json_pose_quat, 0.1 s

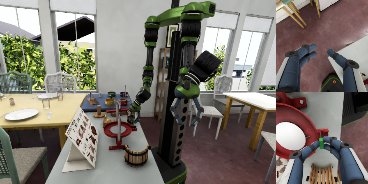R 386 51 863, 2 0 -100, -94 33 -2, 6, tips 0 -13 145, 12 10 147, -12 10 147. L 512 632 1163, 32 41 -85, 58 -80 -16, 28, tips 0 23 145, 12 -22 146, -12 -22 146. Base. Camera 900 920 1386, -51 -82 -27, -86 51 5
{"right": {"position": [0.386, 0.051, 0.863], "rotation": [0.007, -0.578, 0.816, -0.007], "gripper": 0.006, "thumb": [0.000, -0.013, 0.145], "index": [0.012, 0.010, 0.147], "middle": [-0.012, 0.010, 0.147]}, "left": {"position": [0.512, 0.632, 1.163], "rotation": [0.156, -0.922, -0.278, -0.221], "gripper": 0.028, "thumb": [0.000, 0.023, 0.145], "index": [0.012, -0.022, 0.146], "middle": [-0.012, -0.022, 0.146]}, "base": [0.000, 0.000, 0.000]}

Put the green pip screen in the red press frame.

{"right": {"position": [0.385, 0.054, 0.858], "rotation": [0.003, -0.579, 0.816, -0.003], "gripper": 0.000, "thumb": [0.000, -0.004, 0.141], "index": [0.012, 0.002, 0.143], "middle": [-0.012, 0.002, 0.143]}, "left": {"position": [0.512, 0.631, 1.163], "index": [0.012, -0.022, 0.147], "middle": [-0.012, -0.022, 0.147]}}
